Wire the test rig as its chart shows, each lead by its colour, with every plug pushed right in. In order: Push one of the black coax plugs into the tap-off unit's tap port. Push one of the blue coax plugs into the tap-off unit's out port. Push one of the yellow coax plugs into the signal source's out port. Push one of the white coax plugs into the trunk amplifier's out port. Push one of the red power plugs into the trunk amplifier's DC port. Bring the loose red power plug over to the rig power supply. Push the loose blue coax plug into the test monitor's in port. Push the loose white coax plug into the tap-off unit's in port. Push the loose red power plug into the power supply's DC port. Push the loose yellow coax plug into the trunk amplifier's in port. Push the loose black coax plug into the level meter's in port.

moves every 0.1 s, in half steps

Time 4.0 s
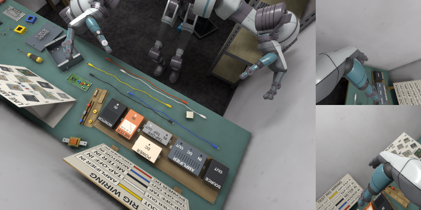C571 R441626340524532408404496473119t521486652i530630654m506630655e381681447 L603637311445543428417469545119t521513652i530370654m506370654e686680403

hold
Li499500500m500502500
Li497500500m500524498
Li494500500m500554482
Li493500499m502567454
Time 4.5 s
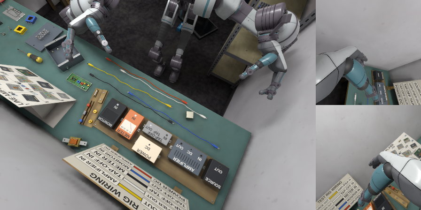C571 R441626340524532408404496473119t521486652i530630654m506630655e381681447 L603637311445543428417469545102t521514652i525371653m505411645e686680403

Lm503549448
Lm502522462
hold
Lm500502492
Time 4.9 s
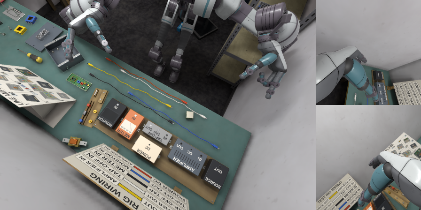C571 R441626340524532408404496473119t521486652i530630654m506630655e381681447 L603637311445543428417469545083t521514652i522375654m508446598e686680403

Lm500500494
Ri499500500m500498500
Ri497500500m500476498
Ri494500500m501446482
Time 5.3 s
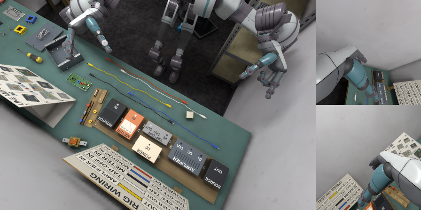C571 R441626340524532408404496473116t521486652i528629654m506615654e381681447 L603637311445543428417469545083t521514652i522375654m508446593e686680403

Ri493500499m502433454
Rm502451448
Rm502478462
hold
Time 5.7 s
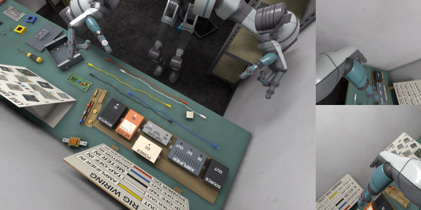C571 R441626340524532408404496473083t521486652i522626654m508555600e381681447 L603637311445543428417469545083t521514652i522375654m508446593e686680403

Rm501498492
Rm500500494
hold
R500502500 L500502500
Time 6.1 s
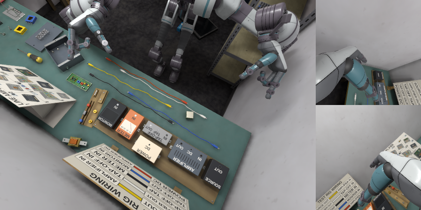C571 R441626340524532408404496473083t521486652i522625654m508554593e381681447 L603637311445543428417469545083t521514652i522375654m508446593e686680403

Re501498507 Le500500504
hold
Re501492512 Le500496509
Re500492516 Le499496511
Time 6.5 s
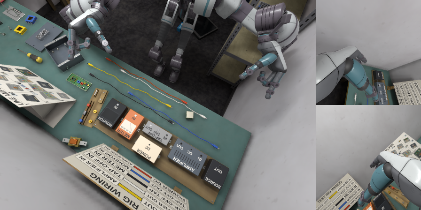C571 R441626340525532409404497473083t521486652i522625654m508554593e381681448 L603638311445543428417469545083t521514652i522375654m508446593e686680404

Re501488519 Le498494512
R500504500e501488519 L500502500e497496514
Re502486522 Le497496514
Re502484522 Le498494517
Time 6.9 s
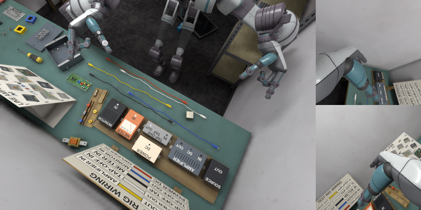C571 R441626340524532408404496473083t521486652i522625654m508554593e381678452 L603638311445543428417469545083t521514652i522375654m508446593e685679407

Re501484523 Le497494519
Re503482524 Le496494520
Re504480527 L501502498e495492522
Re504478527 Le496490525
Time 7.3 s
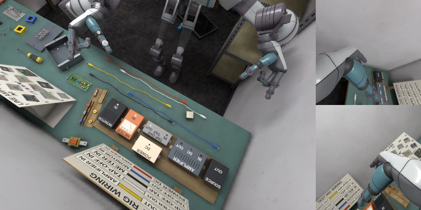C571 R441626340525532408404496473083t521486652i522625654m508554593e382674457 L603638311445543428417469545083t521514652i522375654m508446593e684677411

R498502499e503476529 Le496490525
Re503476529 Le496490525
R500502500e504476527 Le494490524
Re505476525 Le493490526
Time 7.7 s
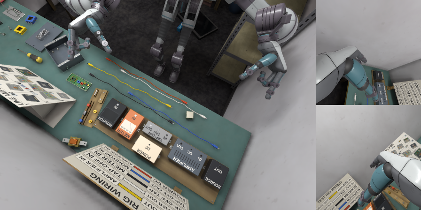C571 R441626340525532408404497473083t521486652i522625654m508554593e382670462 L603638311445543428417469545083t521514652i522375654m508446593e683675416

R500502500e505476525 Le493488526
Re505476525 Le493486526
R500502500e505474525 L502502501e493488526
Re505472525 Le493486526
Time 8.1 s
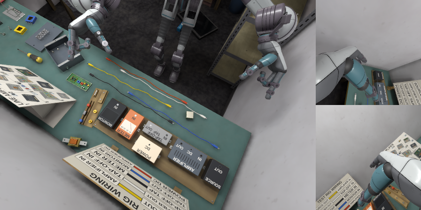C571 R441626339524532408404497473083t521486652i522625654m508554593e383665467 L603638311445543428417469545083t521514652i522375654m508446593e682673421

Re507472526 Le493486526
Re507470526 Le491484525
Re507470526 Le490484527
Re507468524 L500502500e492482528
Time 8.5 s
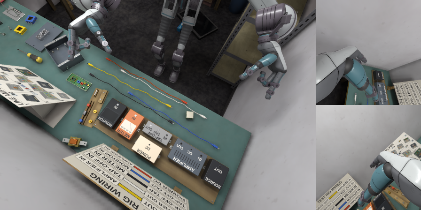C571 R441626340524532408404497473083t521486652i522625654m508554593e384659473 L603638311445543428417469545083t521514652i522375654m508446593e680670426

Re509468525 Le490482527
Re509464525 Le490480527
Re509462525 Le490478527
Re509460525 L500500500e490478527
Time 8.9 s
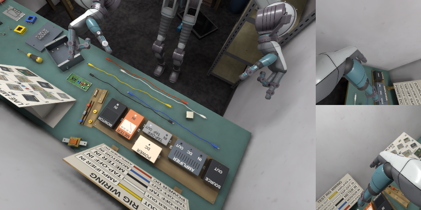C571 R441626340524532408404497473083t521486652i522625654m508554593e386652478 L603638311445543428417469545083t521514652i522375654m508446593e678666432

R500500500e509458525 Le490476527
Re510458524 Le491476525
Re508466520 L502500501e493480521
R500500500e508474515 Le494486515
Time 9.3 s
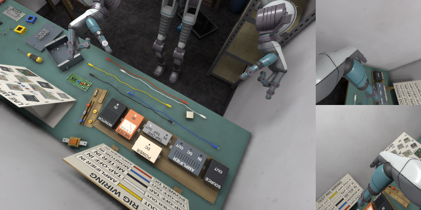C571 R441627340524532408404497473083t521486652i522625654m508554593e388644482 L603638311445543428417469545083t521514652i522375654m508446593e677661437

Re506480510 L500500500e494490511
R500494500e504482509 Le494490506
Re503486506 L500498500
R500494500 L500496500
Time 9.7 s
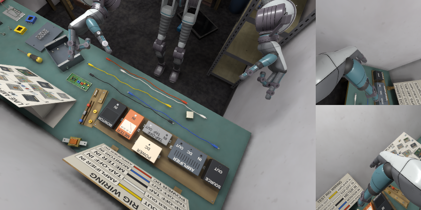C571 R441626339524532408404497473083t521486652i522625654m508554593e389640484 L603638311445543429417469545083t521514652i522375654m508446593e676659439

R500496500
hold
hold
hold
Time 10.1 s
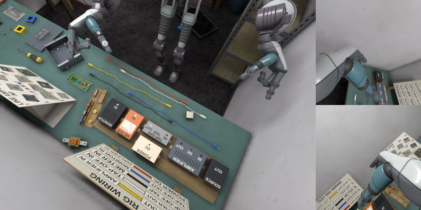C571 R441626339524532408404497473083t521486652i522625654m508554593e389640484 L603638311445543429417469545083t521514652i522375654m508446593e676659439

hold
L490496502499504497500t500499500i499502500
L474492502498508495500t500495501i499506500
L452486504498514492500t500492501i500508500e505482478
L431482506497520489500t500490501i500507499e509474466
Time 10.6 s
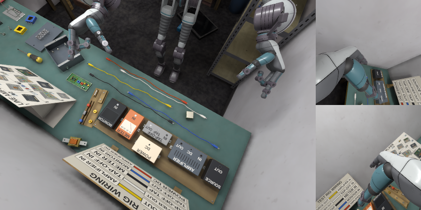C571 R441626340524532408404497473083t521486652i522625654m508554593e389640484 L598637312443544431418472550074t522509653i521383656m508446593e676658437

L414476509494528486500t500490500e509466453
L401476511492532485500t500489500i500505499e508464443
L395468510491534484500t500489500i500507500e503460434
L395464510489534483500t500489500i500510496e499460429
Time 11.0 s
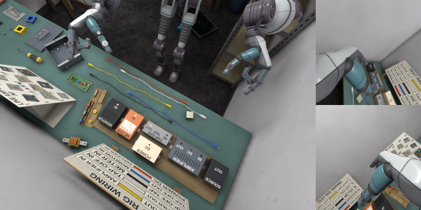C571 R441626339524532408404497473083t521486652i522625654m508554593e389640485 L578632314435548441427483567057t522496653i522391655m508446593e677651426

L397464511489532483500t500490497i501511491e493464428
L396466513486532484500t501490490i502510485e485472431
L397460511483532484500t502489483i503509484e475480432
L399462512482532483500t502491483i502509489e469488436
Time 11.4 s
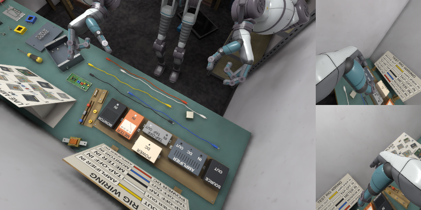C571 R441626339524532408404497473083t521486652i522625654m508554593e389640484 L557625316430552451442499582035t523481644i524406640m508446593e674645411

L400458513481530485500t501493489i501509495e460494438
L401456515478530486500t500492496i501510500e455500440
L403456516478528486500t500491499i501511500e450504441
L406456516476528485500t500492500i501505500
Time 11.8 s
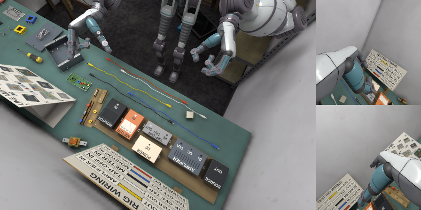C571 R441627340524532409404497473083t521486652i522625654m508554593e389640484 L537617319427554458461516590019t524471634i526418636m508446593e665645398

L406448516475526487500t500494500i500505500
L407454516474526486500t500494500i500503500
L408454519474524486500t500499500i500501500e441500448
L413452519472524485500t501500498i501505498m500500499e443492449
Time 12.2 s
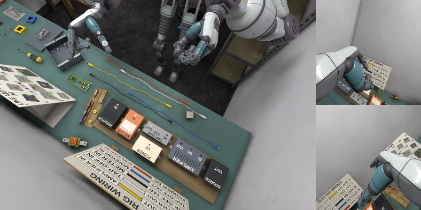C571 R441626339524532408404497473083t521486652i522625654m508554593e389640484 L521609322426555461477534591009t524464634i526422635m508446592e653645387

L416450521471522487500t500502500i500501500m500500501e442492451
L418452522470520489500t500498500m500500501e440496455
L420450523470518489500t500496501e440492455
L422450524472518489500t500495500e441488457
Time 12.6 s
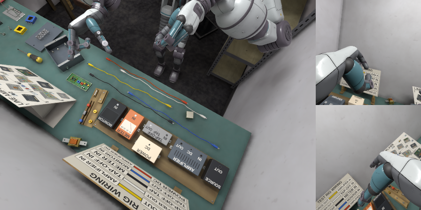C571 R441626339524532408404497473083t521486652i522625654m508554593e389640484 L502598327426554461496555583008t524463633i526423635m508446593e640644377

L430458521473516490500t500496498i501505498m500500498
L443464517477514492500t500499500i500500499m501500500
L459472512483510493500i500499500
L473482508488508496500t500500501m500500501
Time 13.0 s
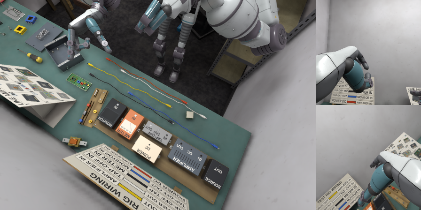C571 R441626339524532408404497473083t521486652i522625654m508554593e389640485 L489590330426553459508568573004t524460633i527424634m509446593e631641370

L486490504
hold
hold
hold
hold
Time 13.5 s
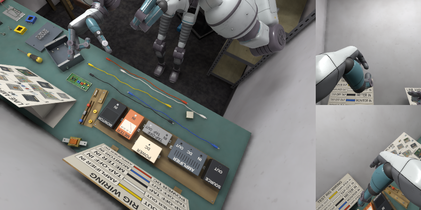C571 R441626340524532408404497473083t521486652i522625654m508554593e389640485 L488589331425552459510569571005t524460633i527423635m508446593e630641369

Le486522509
Le470546518
Le456564527
Le451566528
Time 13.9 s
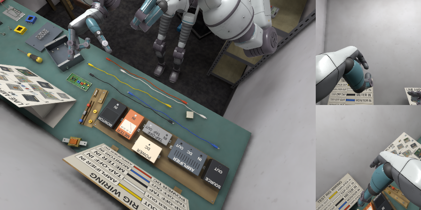C571 R441626340524532408404497473083t521486652i522625654m508554593e389639485 L488589331425553460510569571005t524460633i527423635m508446593e625648372

Le446564530
Le444562533
Le440560536
L500500500e447550531
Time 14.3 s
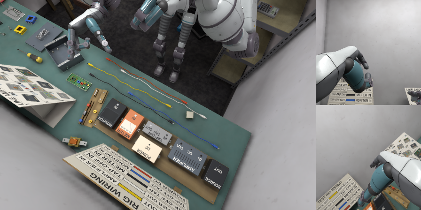C571 R441626339524532408404497473083t521486652i522625654m508554593e389639485 L488589331425552460510569571005t524460633i527423635m508446593e614661379

Le470530518
hold
hold
hold
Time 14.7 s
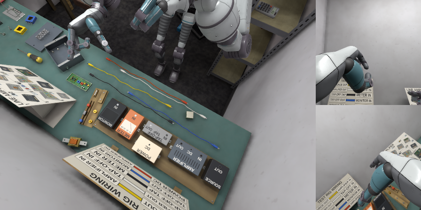C571 R441626339524532408404497473083t521486652i522625654m508554593e389639485 L488589331425552459510569571005t524460633i527423635m508446593e610664381

hold
hold
B501501500
B502505501
B504511503
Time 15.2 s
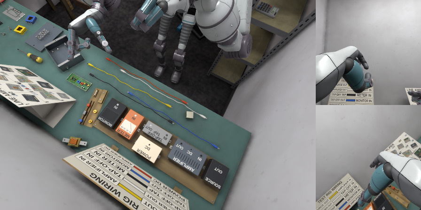C571 R441626339525532408404497473083t521486652i522625654m508554593e389639484 L488589330425552459510569571005t524460633i527423635m508446593e610664380

B506518504
B509523505
B511528506
B512531507
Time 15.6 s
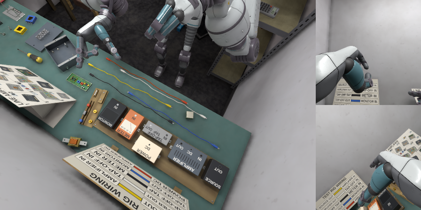C571 R452626330526532409404497471083t521486652i522625654m508554593e396639475 L499589322426552458508569571005t524460633i527423635m508446593e618664375

B513534507
B514537507
L502500501 B515539508
B515539509
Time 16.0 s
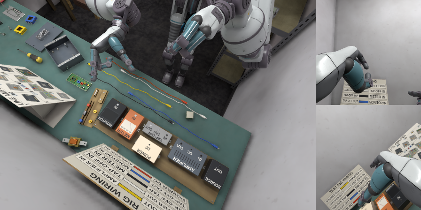C571 R467626316528532409405497469083t521486652i522625654m508554593e408639461 L514589310427552456507569572005t524460633i527423635m508446593e632664365

B515538509
B514537508
B513535507
B512532507
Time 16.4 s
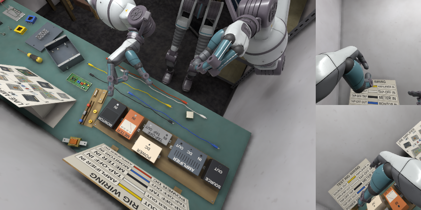C571 R482626303530532410406497467083t521486652i522625654m508554593e420640446 L529589297428552455505569572005t524460633i527423635m508446593e647664356

B511528506
B509524505
B507518504
B505513503
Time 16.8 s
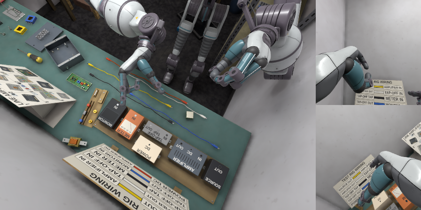C571 R491626296531532411406497466083t521486652i522625654m508554593e428640437 L539589290428552454504569572005t524460633i527423635m508446593e656664350

B503507502
hold
hold
hold
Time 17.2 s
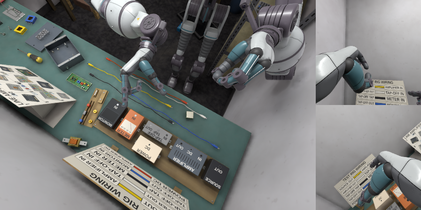C571 R493626295531532411406497466083t521486652i522625654m508554593e430640435 L540589290429552454504569572005t524460633i527423635m508446593e658664349

hold
hold
hold
R506510497502498501500t500503501i499496501
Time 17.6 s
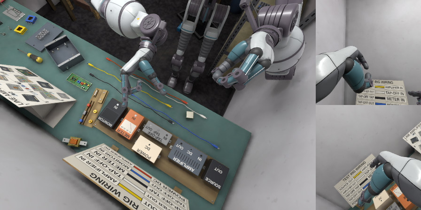C571 R493626294531532411406497466083t521486652i522625654m508554593e430639435 L540589289429552454504569572005t524460633i527423635m508446593e658664349

R514522494505494503500t500506501i499493500
R528540490508488506500t500510501i500490500
R540554485511484508500t500511500i500491499e506504489
R551574482515480510500t500511500i500491499e507504483
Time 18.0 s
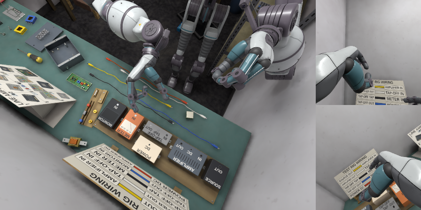C571 R499635292537539416410495457065t522498653i522613655m508554593e431641434 L540589290429552453504569572005t524460633i527423635m508446593e658664349

R556586480518476512500t500510500i500491500e508502481
R556596484519474515500t500510500i500490496e509504482
R551594489519474515500t500510499i501490490e507500483
R546600495519474515500t500510494i502490485e506500485
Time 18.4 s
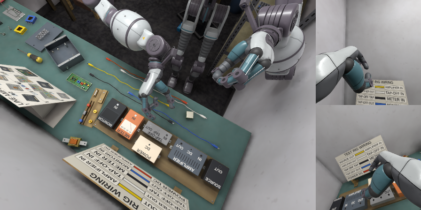C571 R511655290546553429419493442045t522511653i522599647m508554593e433642430 L540589290429553454504569572005t524460633i527423635m508446593e658664349

R542600497520474513500t502512486i503491485e505498487
R535602503519474515500t502511482i502491491e502496488
R528604508521476516500i502491496e501494489
R518608514521476516500t500506493i501490499e498492492
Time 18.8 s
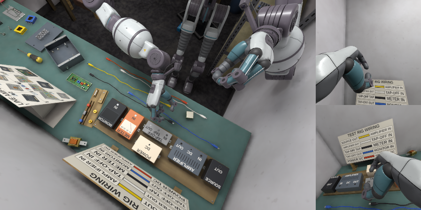C571 R518677292551567446431494428027t524524635i525587636m508554593e434642428 L540589289429553454504569572005t524460633i527423635m508446593e658664349

R511602517519476515500t500508498i501490500e497488494
R501602523519476515500t500510499i500495500e493488496
R494594524519478515500i501495500e493488496
R488582523516482513500t500506500e493486496
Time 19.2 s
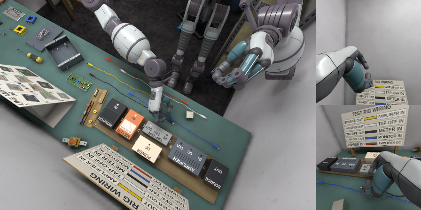C571 R518697297550578464444497417013t524534633i526579636m508554593e433640427 L540589290429552454504569572005t524460633i527423635m508446593e658664349

R488566518512486511500t500507500
R490548515510490507500t500500499i500496499
R494530511508494506500t500498500i500499500
R495514504t500499500
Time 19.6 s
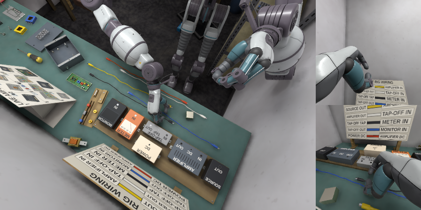C571 R516706300548583471450500414010t524535633i527576635m508554593e432638426 L540589290429552454504569572005t524460633i527423635m508446593e658664349

R499506502502498501500t500503500
Rt501505500
Rt501504498i501496498m500500499
Rt500501500i500501500m500500501
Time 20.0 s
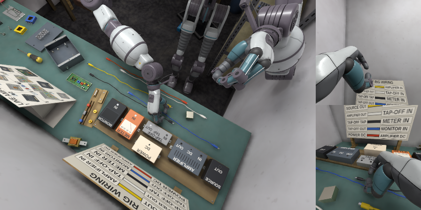C571 R516707300549583472450500413004t525540633i527574634m508554592e432638426 L540589290429552454504569572005t524460633i527423635m508446593e658664349

R504502497t500501500i500501500m500500501
R511508492500502500500i499502501m500500501
R522518484
R532528478
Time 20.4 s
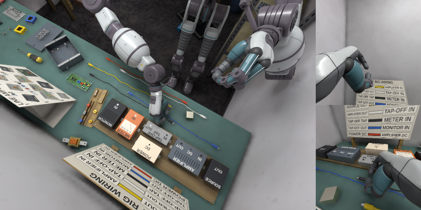C571 R519709298548583472450500414005t524540633i526576635m508554593e434640424 L540589290429552453504569572005t524460633i527423635m508446593e658664349

R532532478500502500500e528524472
R526534485
R515528490
R507522495
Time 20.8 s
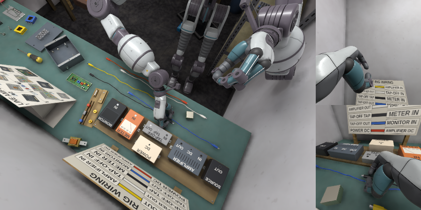C571 R524715295548583472449500414005t524540633i526576635m508554593e439645420 L540589289429552454504569572005t524460633i527423635m508446593e658664349

R502512496
Ri500501500
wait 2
Rt499503500i500497500
Rt500505500i501495500
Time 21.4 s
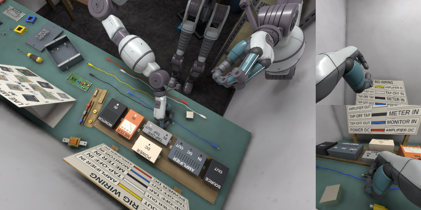C571 R524716295548583471449500414004t524540633i527575635m508554593e440646420 L540589290429552454504569572005t524460633i527423635m508446593e658664349

Rt500501500
Rt500499500i501495500
Ri500495500
Ri500495500
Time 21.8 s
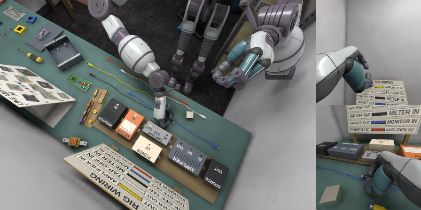C571 R524716295548583471449500414001t525540632i527568635m508554593e440646420 L540589290429552454504569572005t524460633i527423635m508446593e658664349

R500502500i500495500
Rt500503500i501499499m500500499
Rt500507498i501495497m500500497
Rt501511497i502492495m500499496
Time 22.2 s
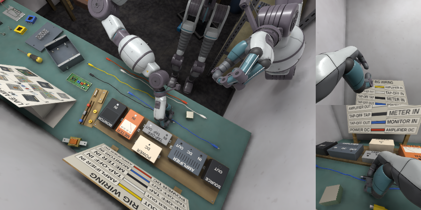C571 R524716295548583471449500414000t525541633i528568636m508554591e440646420 L540589290429552454504569572005t524460633i527423635m508446593e658664349

Rm500500496
Rm500500496
Rt501510496i501491495m500500496
Ri501490495m500500496
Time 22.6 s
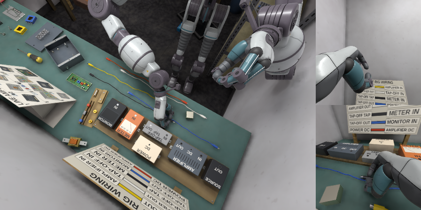C571 R524716295548583471449500414000t525541633i528568636m508554586e440646420 L540589290429552454504569572005t524460633i527423635m508446593e658664349

Rm500500496
Rt501512495i502489493m500500496
R500496500499498502500t501514494i502487492m500500496
R501486498500496504500m500500497
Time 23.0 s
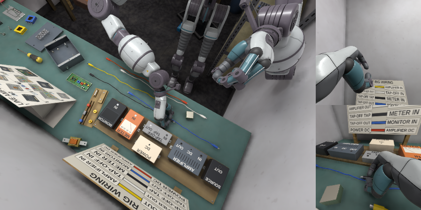C571 R524716295548583472449500414000t524542633i528568636m508554581e440645420 L540589290429552454504569572005t524460633i527423635m508446593e658664349

R499472497497492510500m500501497
R499458497495488513500
R500452500494484520500e482458483
R499446497494478524500
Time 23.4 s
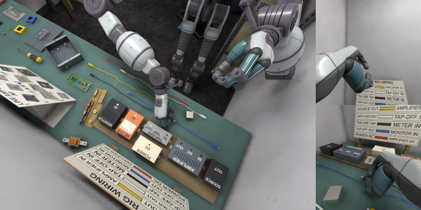C571 R524707295541587472458491410000t524542634i527568636m508555579e437640418 L540589290429552453504569572005t524460633i527423635m508446593e658664349

R498450495494476528500
R498454495494474528500
R498456495494474528500
R497454496494474528500
